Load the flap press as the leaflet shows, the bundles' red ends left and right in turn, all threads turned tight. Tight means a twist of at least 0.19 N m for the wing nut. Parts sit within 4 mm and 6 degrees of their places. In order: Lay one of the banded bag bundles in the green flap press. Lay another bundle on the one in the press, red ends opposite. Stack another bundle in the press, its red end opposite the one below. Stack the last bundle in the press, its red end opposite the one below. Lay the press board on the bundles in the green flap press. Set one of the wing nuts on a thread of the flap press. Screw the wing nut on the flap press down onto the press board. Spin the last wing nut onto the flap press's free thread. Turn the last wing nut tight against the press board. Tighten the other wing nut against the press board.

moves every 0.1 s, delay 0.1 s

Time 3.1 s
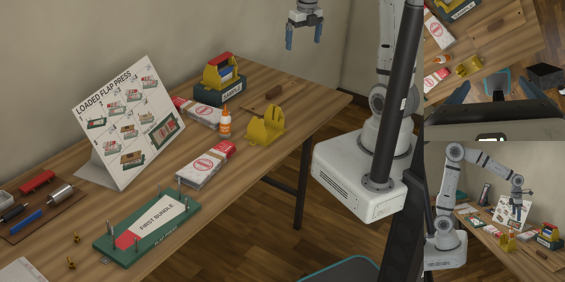C535 R577711698499600500588501548110e619611626

hold
B497500503
B490500512
B480500526
B470499542
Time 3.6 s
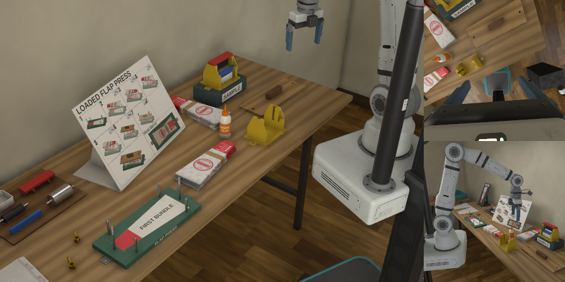C535 R577711694500600499587501550110e621611622

R500499497 B461499555
B455499569
R499500499 B450498581
B447497591
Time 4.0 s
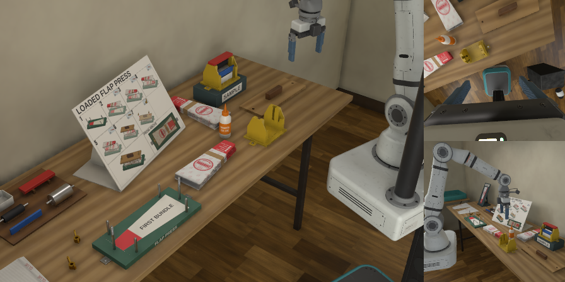C535 R576711671500600500580501559110e627611605

B445497597
B447497598
R500500500 B450496597
B456496593
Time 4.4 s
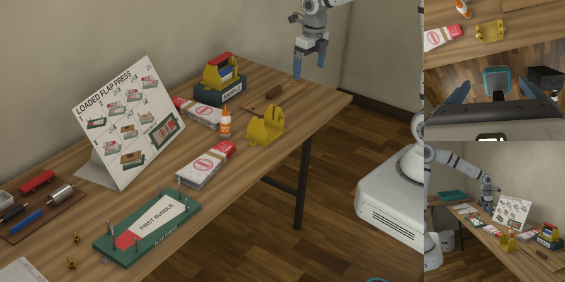C535 R575710639499600500569501573110e637611583

B463495582
B472495567
B482495551
R498501501 B492493530
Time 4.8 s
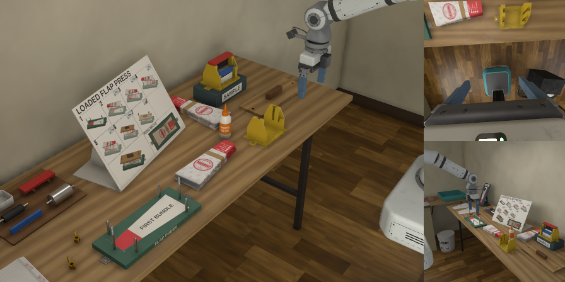C535 R573710617499600500558501581110e642611572

R501500503 B500493518
B507493520
B513493528
B519493540
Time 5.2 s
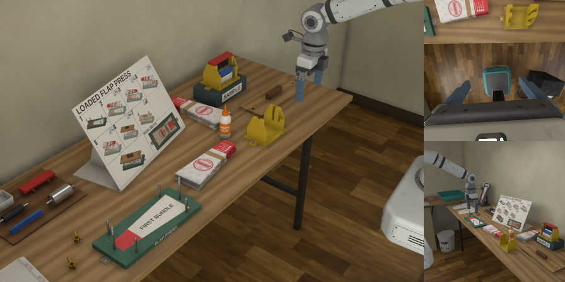C535 R570710616500600500556501583110e641611570

B525494554
R499501500 B532495568
R498501499 B538497582
B542499593
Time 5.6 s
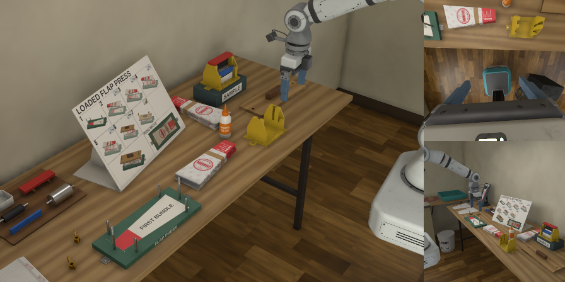C535 R554710615500600500550501587110e627611575

B546501601
R500500499 B550504605
B553507606
B553507606
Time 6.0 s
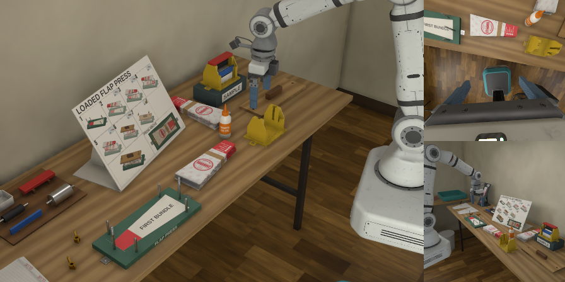C535 R531710604500600499536501593110e612611577

B553509604
B555514595
B554514585
B549512576
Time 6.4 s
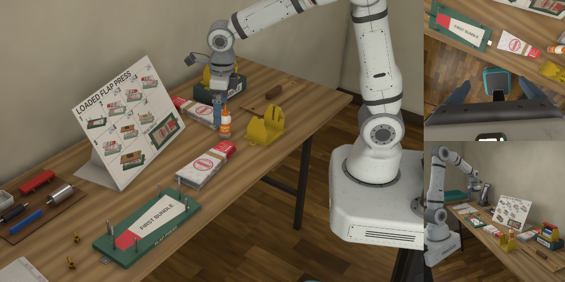C535 R498711578500600500509500600110e583611573

B548515560
R499500499 B544518545
B538517542
R504497504 B535518535
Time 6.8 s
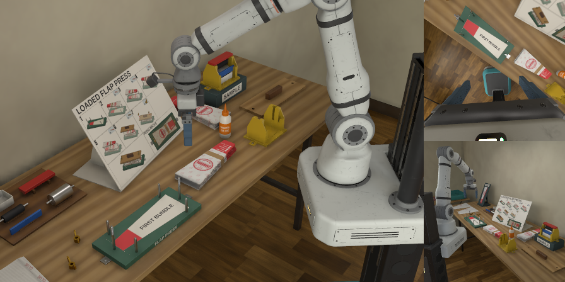C535 R482711559501600500492500600110e568611569

B531521524
B524521521
B518521514
R502499502 B512522501
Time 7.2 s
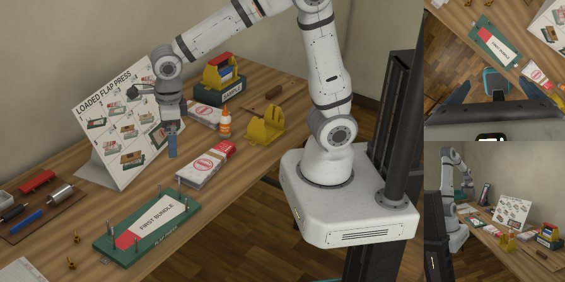C535 R472710547500600499482501598110e554611564

hold
hold
R502499502
hold
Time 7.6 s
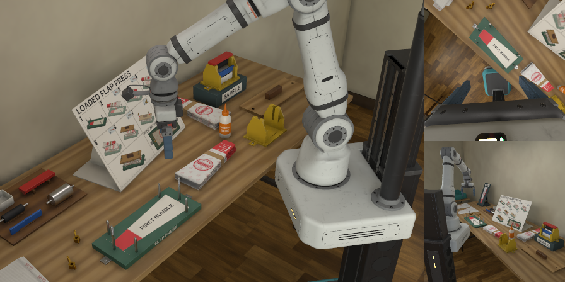C535 R470711547500600499483501598110e552611564

hold
hold
hold
R503504507500498500500 B500500500
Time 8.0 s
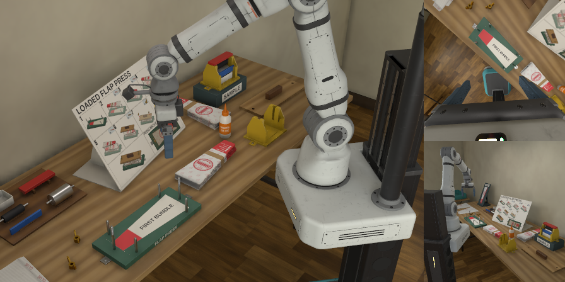C535 R471711548500600499483501599110e552611564

R506510516500495500496
R510517528500492500500
R514522538500489500492
R518528547500486500500
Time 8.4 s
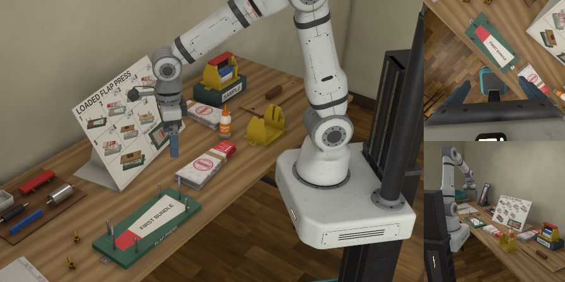C535 R474717558500600499472501596102e553611566

R520532553500484500496
R520533555501484500500
R520533555501484500496
R521534555501483500500
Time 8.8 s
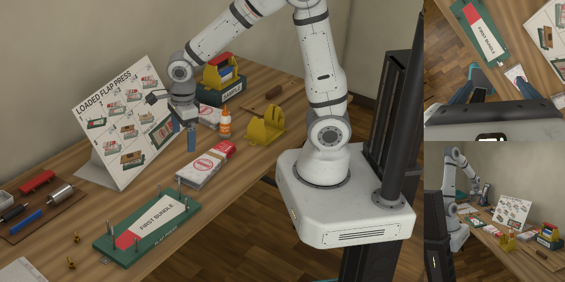C535 R482731581500600499451501587094e551611572

R521534556501483500496
R520534556501483500500
R520534555501484500496
R520536554501484500500
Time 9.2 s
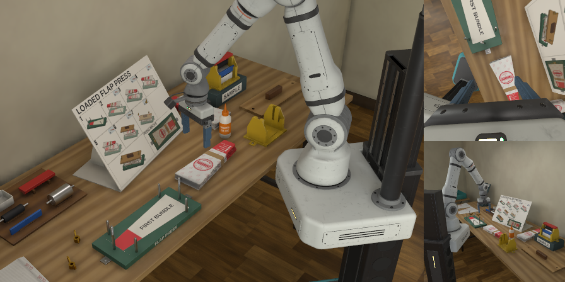C535 R489743601500600499434500575086e547613579

R519538552501484500500
R515540544500487500500
R511539534501490500500
R507532520501494500500
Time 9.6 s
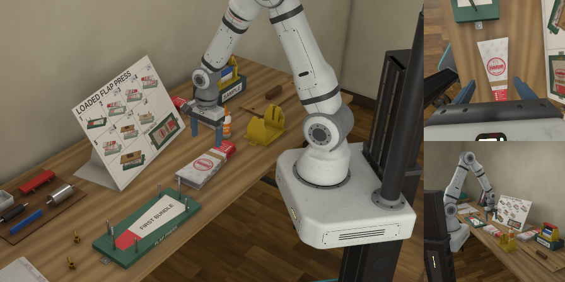C535 R496761622500600499419500559086e535622597

R503522509
R501512503
R500505501
hold
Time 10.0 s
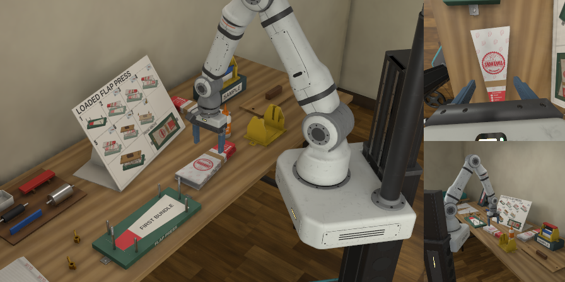C535 R497767625500600500418500557086e531626602

hold
R500507500500499500500
R500514500
R500522500
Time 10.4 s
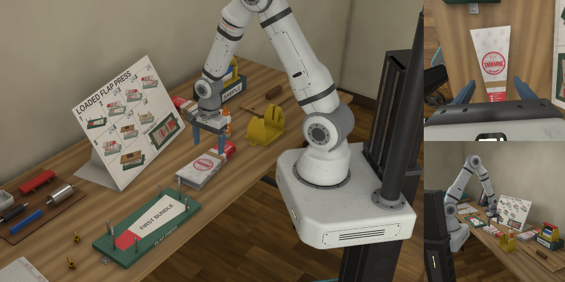C535 R497769625500600500417500556086e531626602

R499525500
R499524500
R499520500
R500516500
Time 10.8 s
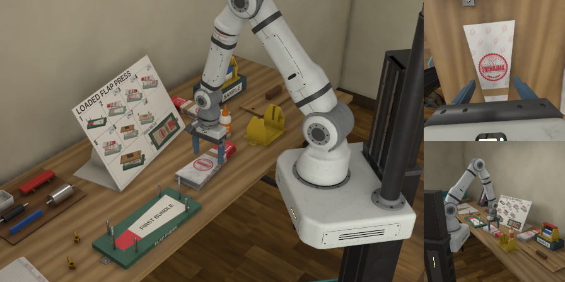C535 R496779625500600500417500556086e524632606

R501512500500500500496
R500507501
R500503500
R500501500500500500496
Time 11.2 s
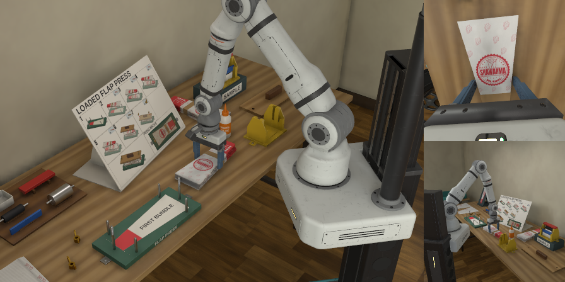C535 R496784625500600500417500557082e521637609

hold
R500500500500500500496
hold
R500500500500500500496
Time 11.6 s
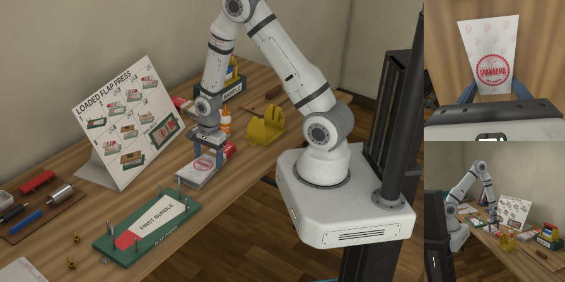C535 R496784625500600500418500557075e521637609

hold
R500500500500500500496
hold
R500500500500500500496
R500498500
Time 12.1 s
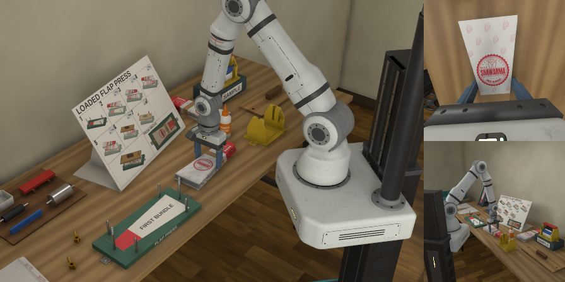C535 R496784625500600500417500556071e520637609

R501491500500500500496
R501480500
R500465500500500500496
R498452499500501500500
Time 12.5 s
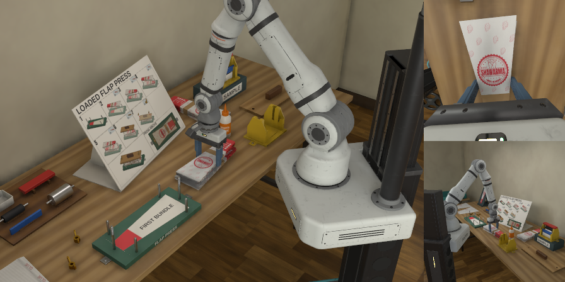C535 R496780625500600500417500556069e523634607

R493442495500509500496
R487441489500519500500
R479454482500530499496
R473472477500538499500
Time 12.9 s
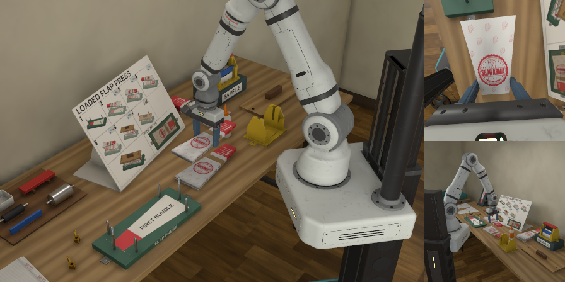C535 R494758623499600500426500567067e536621596

R470487475500542500500
R469494475500542501496
R470499475500542501500
R470501475499542500500
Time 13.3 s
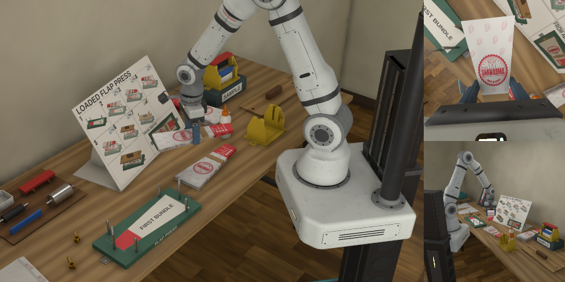C535 R481750611500600501481499598065e534620587

R470501475499543500496
R470500475500543501500
R471500474500543501500
R471500474500542500496
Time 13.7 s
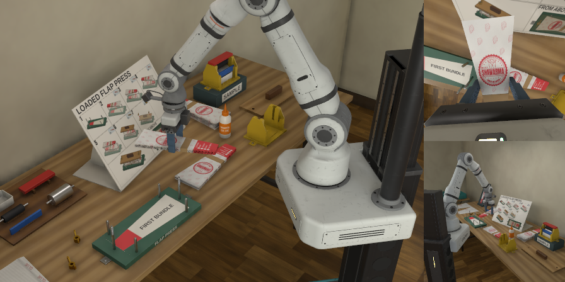C535 R469750600500600500541500591064e527623583

R470500475500542500500
R470499475500543501500
R471499475500543501500
R471499475500542501496
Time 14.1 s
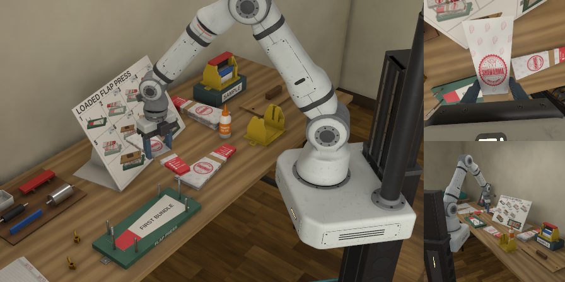C535 R456750589500600500586500551063e521626578

R470499475500542501500
R470499475500543500500
R471499475500543500500
R471500475500542501500
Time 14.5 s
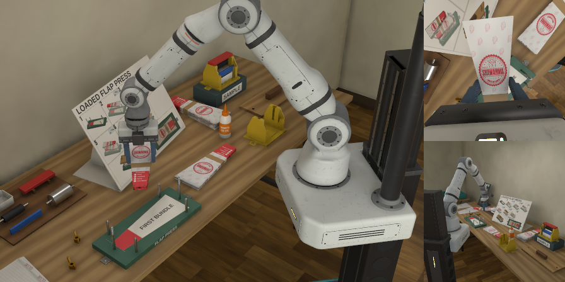C535 R446750580500600500600500500062e515630574

R473502477500538501500
R477505480500533501496
R485511487500523500500
R492514493500513501500
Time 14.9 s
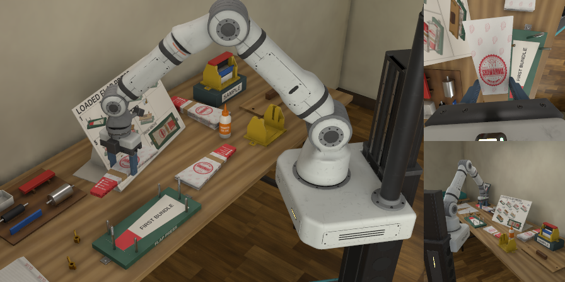C535 R434751569500600500583500444061e507637569

R497511498
hold
R500500500500500500500
hold
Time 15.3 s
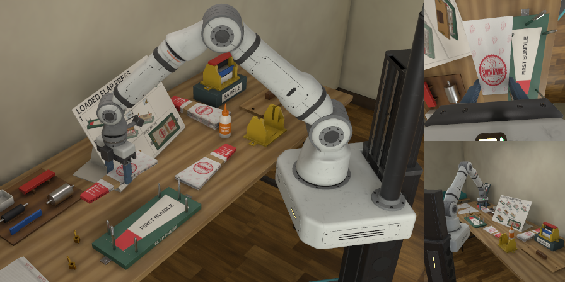C535 R433755568500600500579500439061e506639569

hold
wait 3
R506502495
R514505489
R524509481
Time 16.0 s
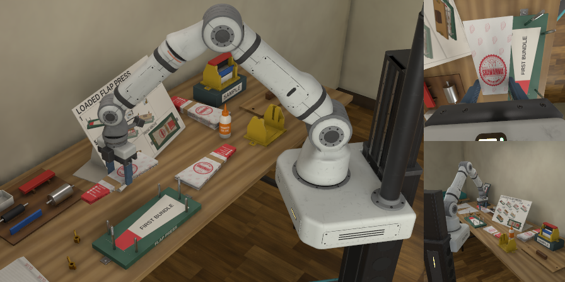C535 R435756566500600500579500439061e507638568

R531511476
R536512473
R536514473
R530519477
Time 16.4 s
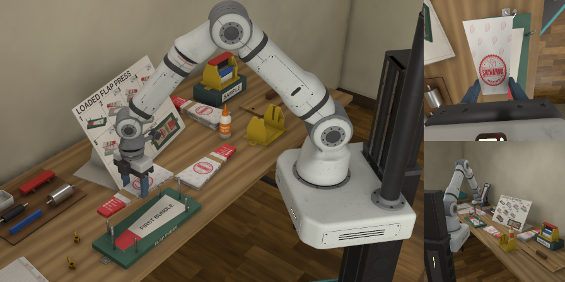C535 R447761557500600500579501438061e510635564

R521525483499501499500
R511529491
R504530498
R501529500
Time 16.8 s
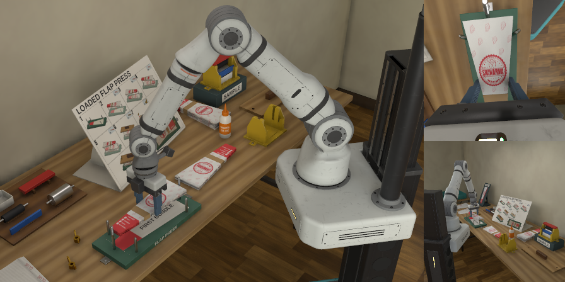C535 R455773551501600500578499438061e507638559

R500526500
R500520500
R500513500500500501523
R500506500
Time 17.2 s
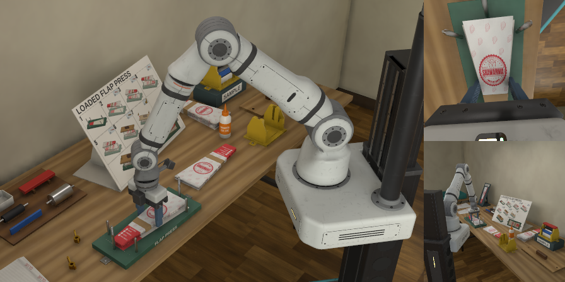C535 R455782551500600500578500438061e502643559

hold
hold
hold
hold
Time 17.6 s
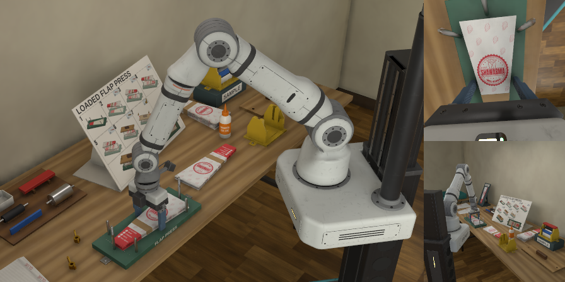C535 R455782551500600500578500438084e502644559

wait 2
R500491500
R500479500
R500463500
R501451502
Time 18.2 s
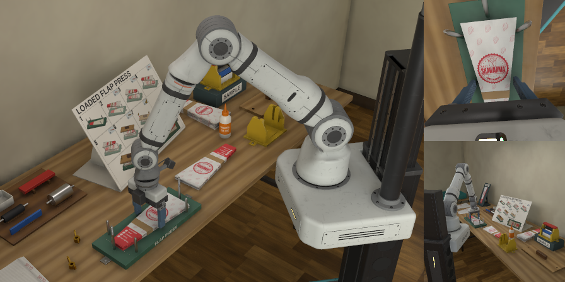C535 R455778551500600500578500438084e504641559

R505443508
R511442518500499499500
R520454535
R528471549500499500500
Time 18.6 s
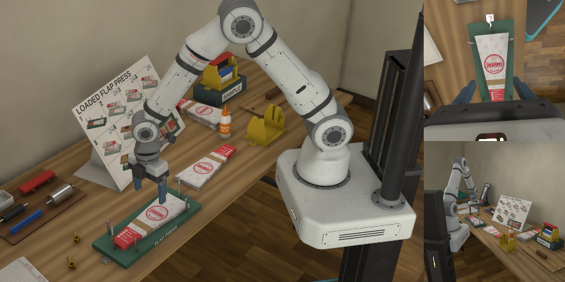C535 R457756555500600500579500438084e518628562

R534487558500498500500
R536497560
R536504560501498499500
R536509560
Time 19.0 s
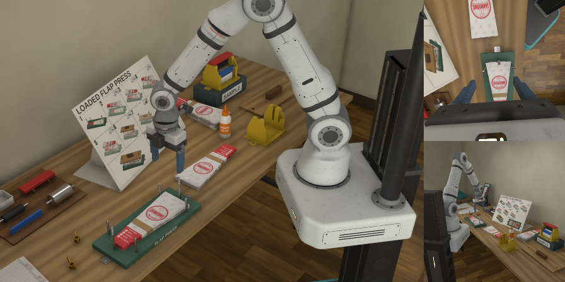C535 R471749580500600499580500440084e532619576

R536513560501498499500
R536517559
R535522558500498500500
R533527555
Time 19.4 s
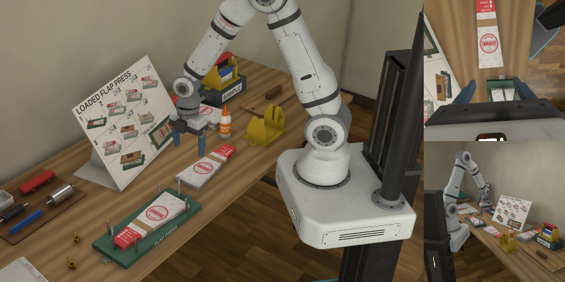C535 R485754605500600499581500442084e535620588

R528532548
R522534537501499499500
R513531523
R506524511501499500500
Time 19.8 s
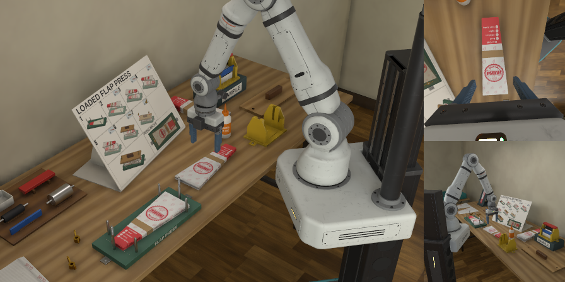C535 R495765622500600499582499443084e532625599

R502514503
R501506501
hold
hold
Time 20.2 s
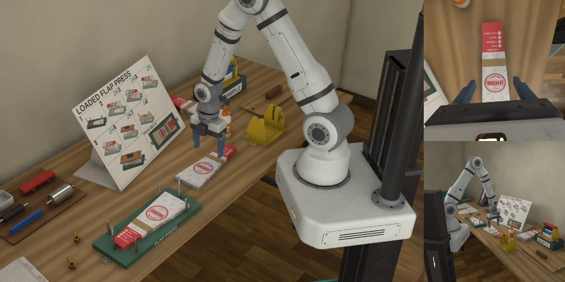C535 R496772625500600500583500444084e528629604

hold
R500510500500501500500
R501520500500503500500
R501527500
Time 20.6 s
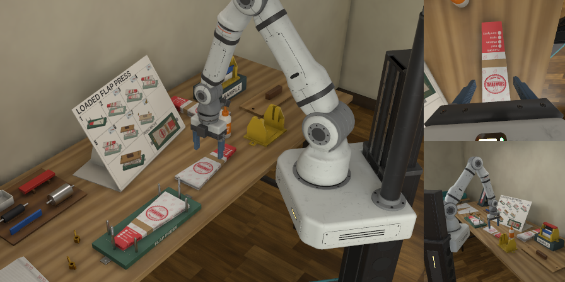C535 R497776625500600500582500442084e525631606

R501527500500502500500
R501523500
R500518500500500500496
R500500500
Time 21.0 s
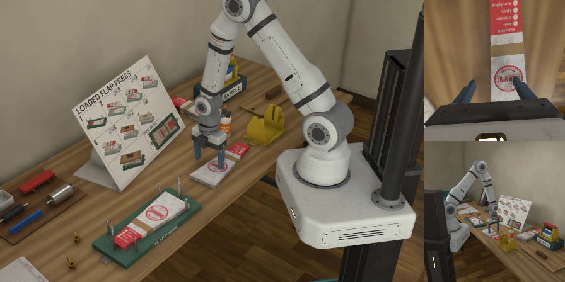C535 R497783625501600500581499441084e521636609

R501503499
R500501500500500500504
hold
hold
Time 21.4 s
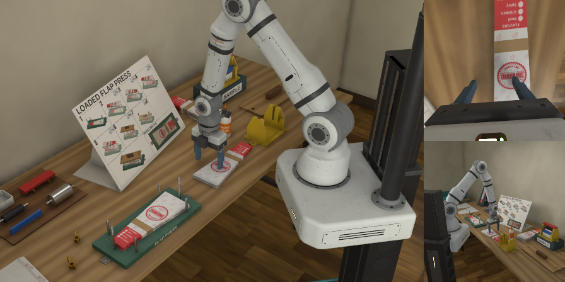C535 R497784625501600499581499441084e520637609

R500490500
R504480501501500501500
R518477503
R532481505500499501500
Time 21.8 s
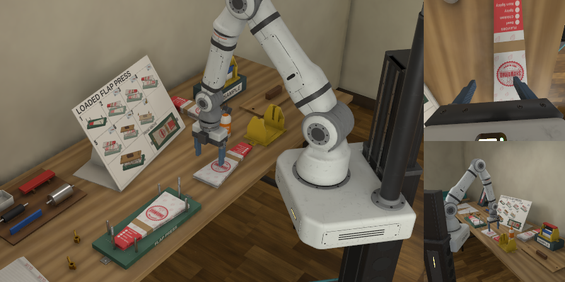C535 R500778625500600500581501441084e526632607

R533488505
R525494504500499500500
R514498502
R506500501
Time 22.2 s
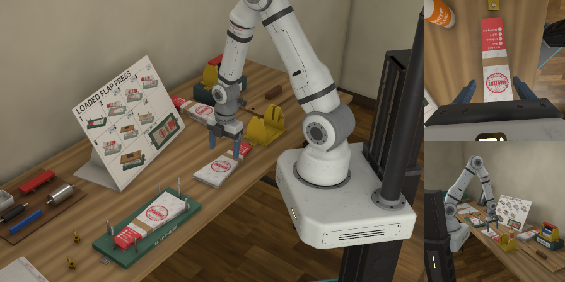C535 R510774627499600500581501442084e533628608

hold
hold
hold
R501508500
R502516501
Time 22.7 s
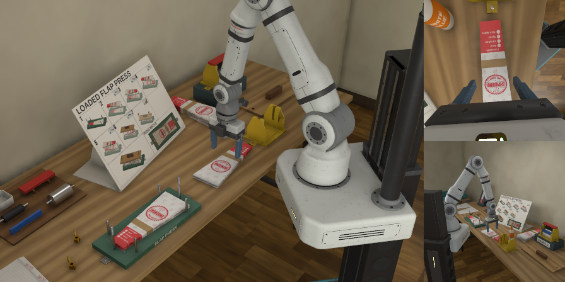C535 R511775627499600500582501442084e533628609

R502522501500500499500
R501522501
R500519500
R500514500500500500496
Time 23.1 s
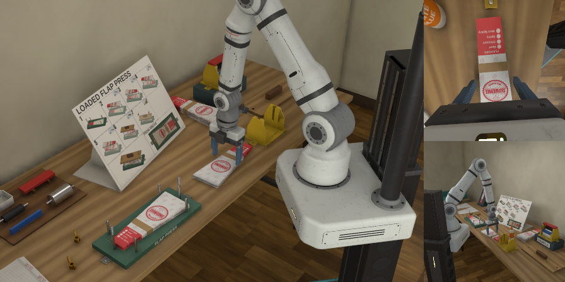C535 R511783628500600500582500442084e527635614

R501508500
R500504500500500500496
R500501500500500500496
R500500500500500500496
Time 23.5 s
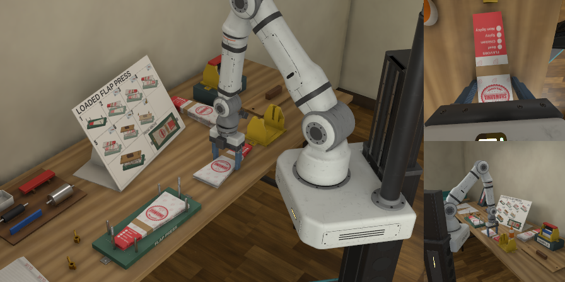C535 R511787628500600500582500442076e525637616

R500499500500500500496
hold
R500500500500500501496
hold
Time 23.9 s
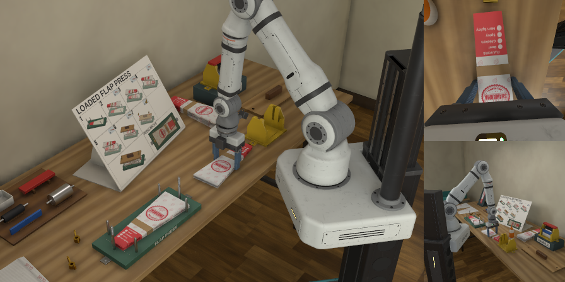C535 R511787628500600500582500442073e526637616

R500500500500500500496
hold
R500499500500500500496
hold
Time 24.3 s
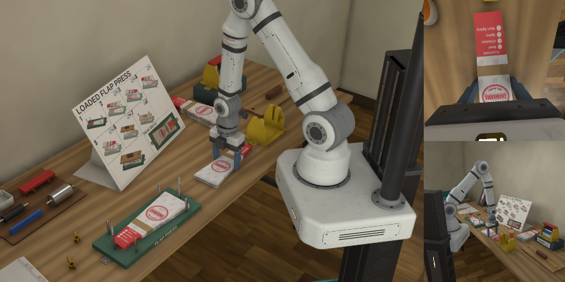C535 R511787628500600500582500442070e526637616

R500500500500500500496
hold
R500500500500500500496
R500498500
